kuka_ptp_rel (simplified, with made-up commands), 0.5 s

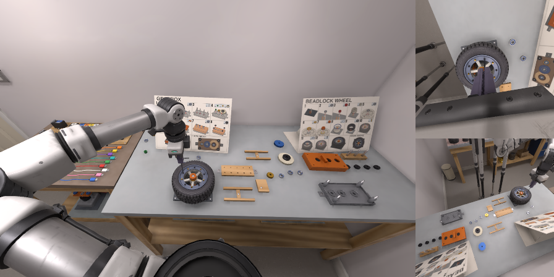R joints -78 108 86 121 72 84 -134, 635 108 173, 0 -1 -100, 100 3 0, 2. Torso joints 688. Base. Head 0 42. Camera 254 0 627, 74 0 -67, 0 -100 0

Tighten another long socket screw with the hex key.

PTP_REL {A1 0.07, A2 -0.15, A3 0.79, A4 0.18, A5 0.53, A6 -0.64, A7 -1.66}
GRIP(0.0)
